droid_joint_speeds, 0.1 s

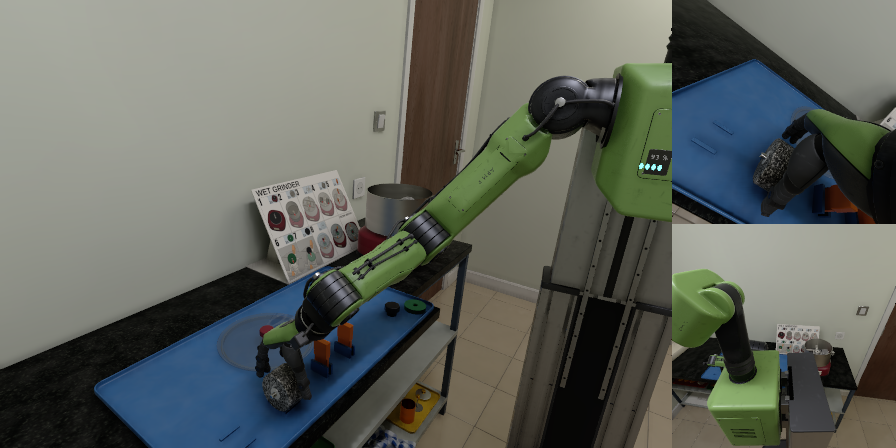R joints 12 36 75 -91 90, 435 -526 55, 1 4 -100, -16 -99 -4, 93, tips 15 -7 125, 24 100 125, 6 101 126, -10 40 66. Torso joints 815. Base. Camera 934 -170 569, -84 -44 -33, -47 88 3

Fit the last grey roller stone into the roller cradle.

[-0.01, 0.00, -0.01, 0.02, 0.01, 0.03, 0.000, 0.000, 0.000, 0.000, 0.000, 0.000, 0.000, 0.000, 0.000, 0.000, 0.000, 0.000, 0.000, 0.000, 0.000, 0.00]
